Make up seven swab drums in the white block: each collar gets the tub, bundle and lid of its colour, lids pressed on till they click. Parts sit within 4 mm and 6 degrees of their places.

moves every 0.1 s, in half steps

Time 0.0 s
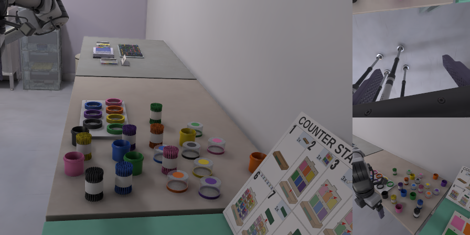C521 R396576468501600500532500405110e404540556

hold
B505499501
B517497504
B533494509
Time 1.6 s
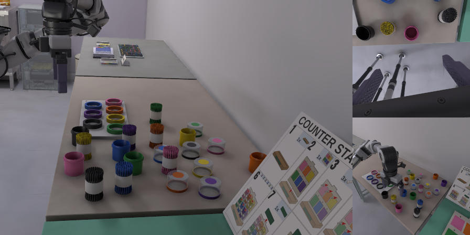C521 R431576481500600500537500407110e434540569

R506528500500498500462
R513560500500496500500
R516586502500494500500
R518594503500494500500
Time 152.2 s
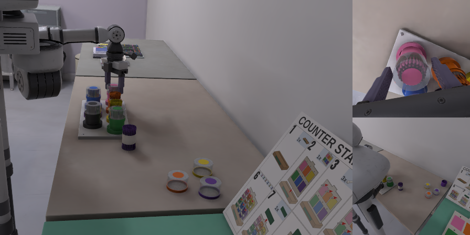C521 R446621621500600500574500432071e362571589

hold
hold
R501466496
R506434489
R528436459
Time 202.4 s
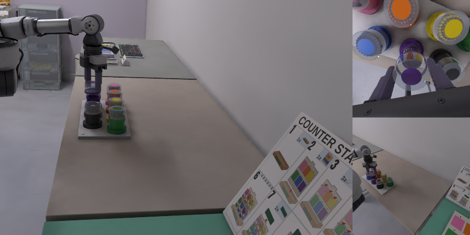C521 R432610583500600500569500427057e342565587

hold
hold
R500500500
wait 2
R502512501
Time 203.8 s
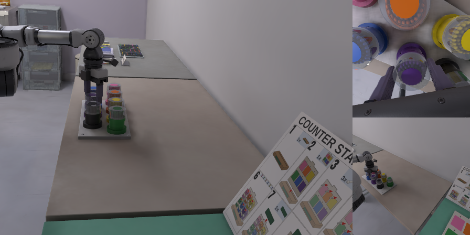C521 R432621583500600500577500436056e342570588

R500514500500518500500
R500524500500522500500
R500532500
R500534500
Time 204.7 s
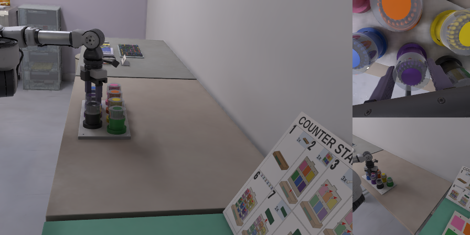C521 R433621583500600500569500428056e342571588

hold
hold
hold
R500506500
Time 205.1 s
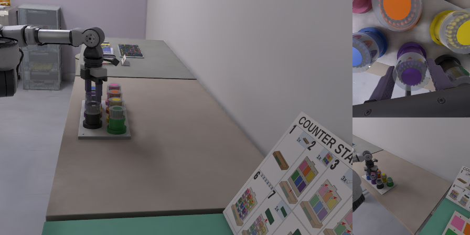C521 R433620583500600500569500428056e342570588

R500510500500500500515
R500508500
hold
hold
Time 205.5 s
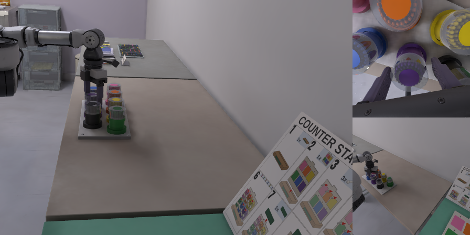C521 R432621583500600500569500428071e342571588

hold
hold
hold
R500456500
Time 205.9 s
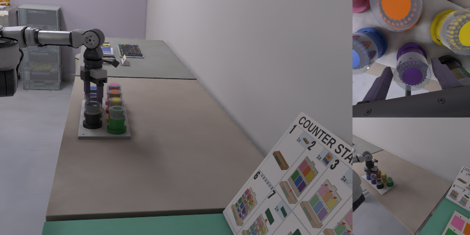C521 R432621583500600500569500428071e342571588

R500410500500500500539
R500388500
R501390498
R500392500
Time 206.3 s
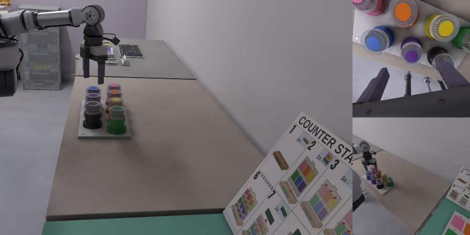C521 R433598583500600500569500428092e344561587

R500398500
R500434500e505464491
hold
hold
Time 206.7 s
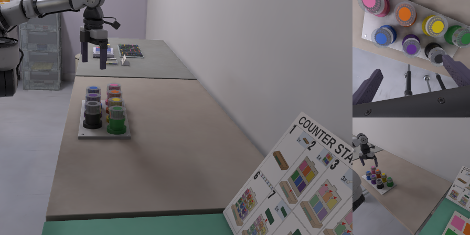C521 R433587583500600500569500428110e345553585

R500502500
hold
hold
hold
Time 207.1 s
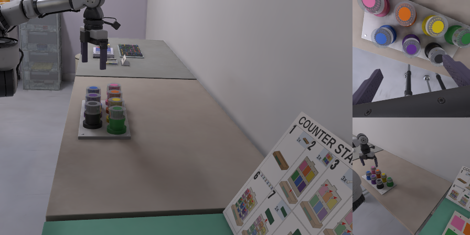C521 R433587583500600500569500428110e345553585

hold
hold
hold
hold
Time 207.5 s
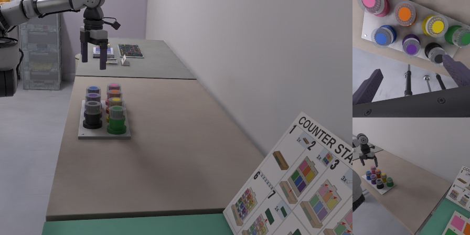C521 R433587583500600500569500428110e345553585

done
